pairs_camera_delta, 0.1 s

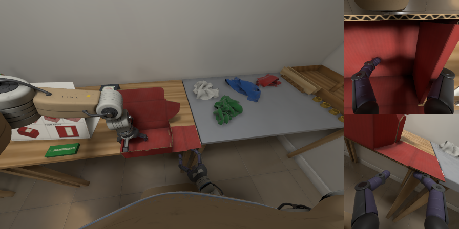R 74 207 611, -37 -54 76, 86 -50 7, 52, tips 0 -35 146, 0 34 146. L -200 140 608, -5 52 85, -99 10 -12, 97, tips 0 56 146, 0 -57 146. Base. Head -7 51. Camera 1379, 0 -63 -77

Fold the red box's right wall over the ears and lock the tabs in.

R: position x=+2 y=-12 z=-12 rotation rx=+0.9 ry=+2.6 rz=-7.9 grip=+6 thumb thumb_x=+0 thumb_y=-4 thumb_z=+0 index index_x=+0 index_y=+4 index_z=+0 | L: position x=+0 y=+5 z=+4 rotation rx=-0.4 ry=-0.9 rz=+0.9 grip=-2 thumb thumb_x=+0 thumb_y=-2 thumb_z=+1 index index_x=+0 index_y=+2 index_z=+1 | base forward=+0 left=+0 turn_left=+0.0
